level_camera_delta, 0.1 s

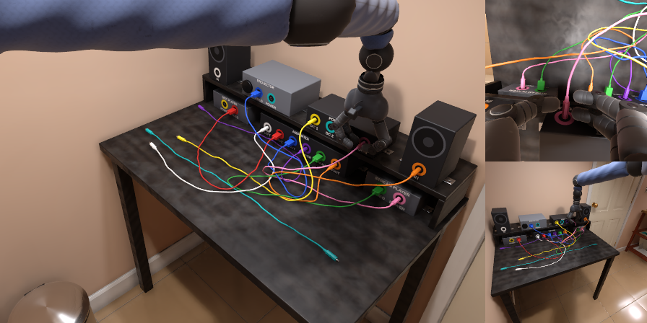R 319 625 906, 3 100 2, -72 1 70, 19, tips 0 -22 159, 15 20 160, -15 20 160. Base. Camera 775, 1 60 80, 100 -1 0

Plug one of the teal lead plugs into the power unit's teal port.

R499494498500500500499t500500500i500499500m500500500 B500500500
